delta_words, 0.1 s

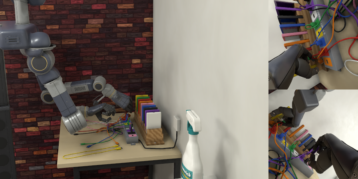R -116 639 1794, 79 60 -11, 61 -76 23, 4, tips 17 33 106, 18 61 108, 6 43 74, -10 40 66, -22 39 60. L -42 661 1983, 40 69 61, -73 -17 67, 11, tips 15 -28 125, 15 -65 125, 6 -43 74, -10 -40 66, -22 -39 60. Base. Camera 739, 0 26 97, 100 1 0

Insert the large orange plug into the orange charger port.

R right 0 tipaway 0 close 1t500499500i500500500m499500500r500500500l500500500 L right 0 open 1t500500500i500500500m500500500r500500499l500500500 B500500500
